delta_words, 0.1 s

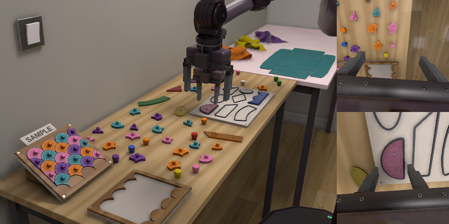R 157 553 1389, 0 100 0, 88 0 -47, 58. L 108 373 993, 0 100 1, 83 0 -56, 110. Base. Camera 609, 1 40 92, 100 -1 0

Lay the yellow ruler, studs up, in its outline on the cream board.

R up 25 tipaway 0 L right 0
